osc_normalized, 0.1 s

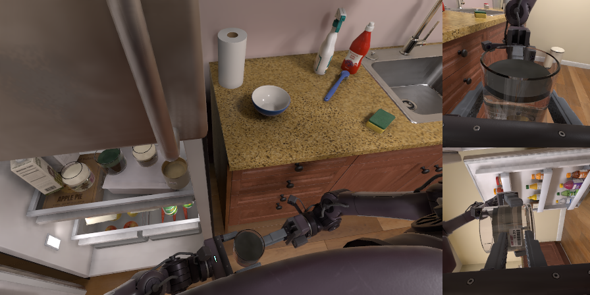R 252 -203 180, -1 100 0, 0 0 -100, 24. L 250 -154 177, 2 -98 -21, -100 -2 0, 82. Camera 123 -27 877, 56 -20 -80, -34 -94 0

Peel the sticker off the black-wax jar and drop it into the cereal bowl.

[0.000, 0.000, 0.000, 0.000, 0.000, 0.000, 0.62, 0.000, 0.000, 0.000, 0.000, 0.000, 0.000, -0.31]
